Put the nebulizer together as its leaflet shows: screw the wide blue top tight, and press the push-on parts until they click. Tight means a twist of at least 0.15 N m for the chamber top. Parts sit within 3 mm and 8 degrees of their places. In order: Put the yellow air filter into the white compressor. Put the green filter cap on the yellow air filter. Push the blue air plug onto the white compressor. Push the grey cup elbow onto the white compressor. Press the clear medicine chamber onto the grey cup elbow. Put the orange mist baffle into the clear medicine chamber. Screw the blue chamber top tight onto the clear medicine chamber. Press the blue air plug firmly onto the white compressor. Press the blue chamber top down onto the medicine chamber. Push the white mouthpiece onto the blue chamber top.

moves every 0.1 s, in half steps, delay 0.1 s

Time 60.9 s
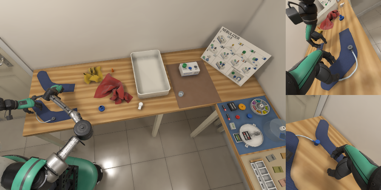C561 R351768395499600501475499597039t514520624i524574625m507574625r490540566l478540559e425723317 L313767371500600500412499453039t515480624i524426626m506426625r490460566l478461559e231756317

R528500423498522500500 L470500577500558500500
R517502419498522498500l500499501 L481500581500558500500
R506502413498524498500 L496502586500558500500
R493504412498524498500e512498489 L507504588500558500500
R479504414498522500500 L521504586500556500500
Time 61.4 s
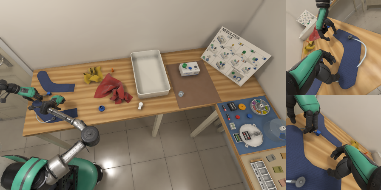C561 R355768373500600501496499600039t514520624i524574625m507574625r490540566l478539560e434724310 L310768393500600499400500504039t515480624i524426626m506426625r490460566l478461559e244750332

R466504421498520500500 L530506580500552500500
R460508432498518500500 L535508566502544502500
R459508445498514498500 L537508554502538502500
R464510460498510498500 L534510538502528502500
R470510473500508500500 L527512525502520500500
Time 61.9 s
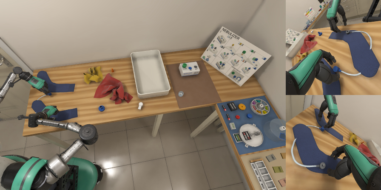C561 R346770358500600501510499599039t514520624i524574625m507574625r490540566l478539560e428726315 L319770409500600499409501541039t515480624i524426626m506426625r490460566l478461559e270734346

R483506485 L512510512
L503502506500504502500
hold
hold
R499506504498500498500e496496503 L501506494502498500500
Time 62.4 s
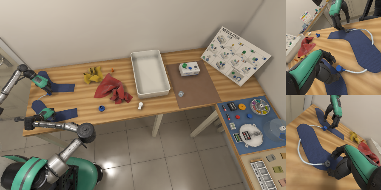C561 R344771356500600501512499599039t514520624i524574625m507574625r490540566l478539560e426727316 L321771410499600499411500546039t515480624i524426626m506426625r490460566l478461559e276729347

R498514509e495498505 L500512492
R495524507e496504503 L498522492
R498532500t501502500i499498500m500498500 L500526498t500498500i500502500m500502500
R500530500t501505500i499497500l501500499 L502524500t500494499i500503499r500500499
R502528498t500502500i500498500l501500500 L502522498t500498500i500502500r500501500
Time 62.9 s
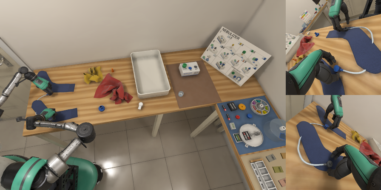C561 R343777357500600500512500599036t515521624i523572625m507572625r490540566l479539560e425729316 L321776409500600500411500545036t515479624i524428625m506428625r490460566l478461559e274734346

Rt500506499i500497499m500497499l500500499 Lr500501500
Rt500499500i500501500m499500500l500501500 L498502500r500500501
R498500500i500501500m500501500 Lr500499500
Rm500501501l500500501
hold
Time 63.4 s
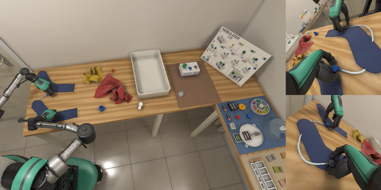C561 R343779357500600500512500599035t515522624i524572625m506572625r490540566l479539560e425730316 L321778409500600500411500545035t515478624i524428626m506428625r490460566l478461559e274735346

hold
Rt500505500i500496500m500495500 L500500500t500495500i500506500m500505500
R500502500m500494500 L500502500
Rt500505500i500496500m500494500 Lt500495500i500506500
Rt500504500i500496500m500494500 Lt500495500i500506500m500505500
Rt500504500i500496500m500494500 Lt500496500i500506500
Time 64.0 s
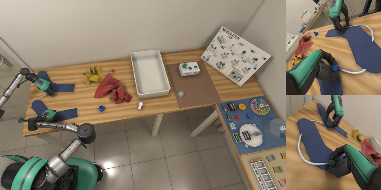C561 R343779357500600500512500599024t515528624i524567625m506565626r490540566l478539560e425730316 L321778409500600500411500545023t515472624i524435626m506434625r490460566l478461559e274735346

Rt500504500i500495500m500494500 Lt500496500i500506500m500505500
Rt500499500i500495500m500499499 Lt500501500i500501499m500505500
R502496498i500495500m500500499 L498496500m500502500
R502480498t500503499i500499500m500497499 L498480500t501490497i499506498m500502498r500500499
R500458500500498500500t501512497i499498499m500493498r500500499l501500499 L500458500t501481495i499510498m500504498r500500497l501500497
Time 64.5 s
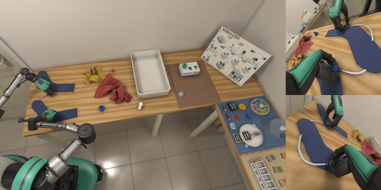C561 R343778357500600500512500599021t515526625i524562626m506562625r490540566l478539560e425729316 L321777409500600500411500545020t515473625i524438625m506438625r490460566l478461559e274734346

R502434502t501518495i499496498m500491497r500500497l501500497 L502434498502498500500m500505498
R509418506500494500500i499494498e510460500 L502418500502494500500t501484496r500500497
R522404518500484500500r500500497l501500497e526452489 L507406503500484500500t502486496m499506497r500500497l501500497
R538398529500476500500r500500497l501500497e540452474 L513402504500472500500i497510496
R553404543500466500500m499491496 L519410504500462500500r500500497
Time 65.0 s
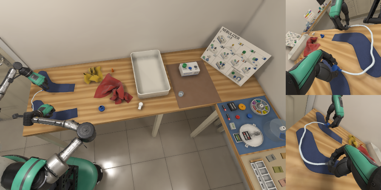C561 R348757360500600500502500600018t516529624i524562625m507562626r490540562l479539556e430720314 L322756410500600501406500535017t514470624i525439626m506437625r490460561l479461555e271728347

R561416553500458500500r500500497l500500498 L524424508500454498500r500500497l500500498
R567434560500454500500t501518495i499493498m499490496r500500497l500500498 L528444507500450498500
R567446564502452500500t501520494i499492497m499489495l500500498 L532456508500448500500t503485496m500505499r500499497l500499498
R566458565502452500500r500501498l500501498 L534466508500448500500
R564466565502454500500 L536472507502448500500e490504500
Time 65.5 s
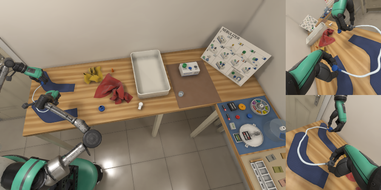C561 R364740376500600499462501593017t515530624i524561625m506561625r491540558l479539553e440716305 L329741412500600500400500491017t514471624i524439626m506438625r491459557l479460552e269728347

R562474565502454498500l500501499 L540482507502448500500
R560480566502452498500r499501499l500501499 L542488508502448500500r499499499l500499499
R558484568500452500500 L547492509500448498500
R558490568500452500500 L549496511500448498500
R558496566502454498500r500502499l500501499 L551502511502450500500
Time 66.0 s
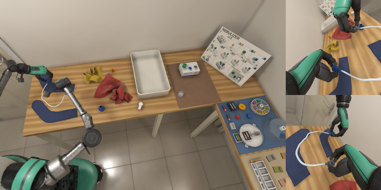C561 R380735393500600499427501569017t515529624i524561625m506561625r490541557l478541552e435716309 L341738414500600500415500447017t514471624i524439626m506438625r490458556l479459551e271729347

R553500563502458498500 L551506512502452500500t503484496i499510497m500506498r500498499l500499500
R548506556502464500500 L547510513502458500500t504482494i498511496m500507497
R542510549502470500500 L543514514500466500500t504481494i498512496
R536516538502480500500 L537520511500478500500t504480494
R528516527502488498500 L529518511500486500500t505479494i498513496m500508497
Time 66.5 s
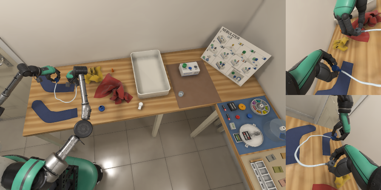C561 R392737406500600500410500543017t515529624i524561625m506561625r490543556l478542551e421713320 L353741418499600500437500422017t514470624i524439626m506438625r490457556l478458551e280727347

R517512515 L514512508
L504502501502498500500
hold
R500498498500500500500
hold
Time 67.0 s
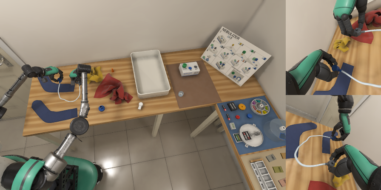C561 R394738408501600500409500541017t515529624i524561625m506561625r490543556l478542551e419712322 L355743418499600501439500420017t514470625i525439626m506438625r490457556l478458551e282728347

hold
hold
B501498500
L500498500 B502494500
B504489501
B505484501
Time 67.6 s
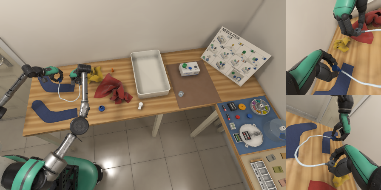C561 R395738409501600500409501541017t515529624i524561625m506561625r490543556l478542551e421712322 L356743419500600501439501420017t514470625i525439626m506438625r490457556l478458551e284728348

B507479501
B508475501
B510471501
Lt506479493i497514495 B511467502
L502500500 B513462502
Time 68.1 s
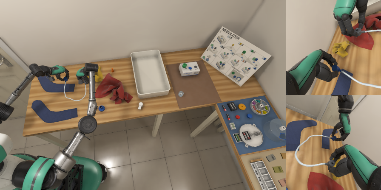C561 R408738411501600500409501541017t515529624i524561625m506561625r490543556l478542551e435712325 L368743421500600501440501420017t514470625i525439626m506438625r490457556l478458551e298728350

B514458502
B515455502
B517451502
B518448502
B519444503
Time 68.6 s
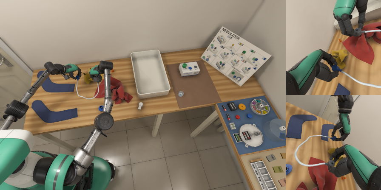C561 R431738415501600500408501540017t515529624i524561625m506561625r490543556l478542551e460712330 L391743425500600501440501420017t515470625i525439626m506438625r490457556l478458551e322728354

B520441503
B521438503
B521436503
R500500500 B522434503
B523432503
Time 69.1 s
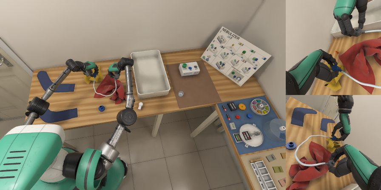C561 R462738422501600500408500539017t515529624i524561625m506561625r490543556l478542551e493712337 L423743432499600501441500419017t515470625i525439626m506438625r490457556l478458551e355728359

B524430503
B524429504
B525428504
B525427503
Rt502520494i498492498m500488495 B525426503
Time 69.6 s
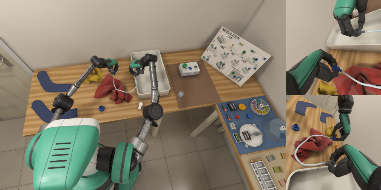C561 R499738430500600500407500538017t515529624i524561625m506561625r490543556l478542551e530712346 L459743439499600501442500418017t515470625i525439626m506438625r490457556l478458551e393728366

B525426504
B525426504
B525426503
B525426503
B525427503
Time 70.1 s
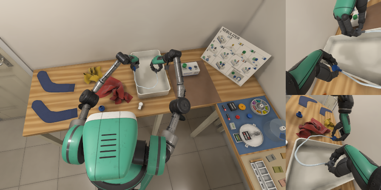C561 R537738439500600500407500537017t515529624i524561625m506561625r490543556l478542551e570712355 L497743448499600501443500418017t515470625i525439626m506438625r490457556l478458551e432728374

B524429504
Li496515494m500507497 B524431503
B523432503
B522434503
B521437503
